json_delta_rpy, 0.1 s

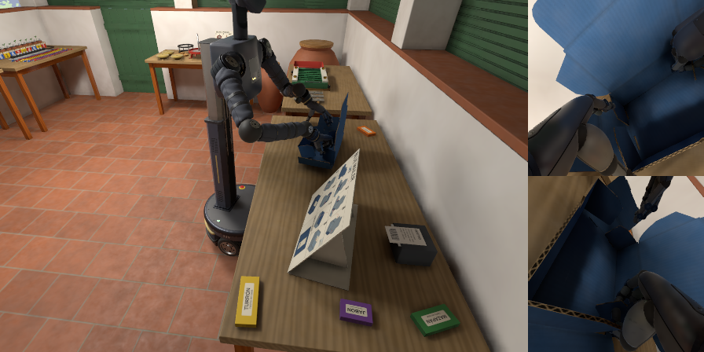R 538 -83 37, 42 -1 -91, 30 94 12, 0, tips 17 38 106, 19 53 108, 7 46 61, -10 43 56, -22 42 51. L 452 118 102, 13 0 -99, -99 -1 -13, 96, tips 15 18 120, 21 -108 123, 4 -112 122, -12 -112 119, -28 -110 99. Base. Camera 666 -1380 780, -28 77 -57, 94 34 0

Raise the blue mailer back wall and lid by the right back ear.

{"left": {"grip": 0.99}}
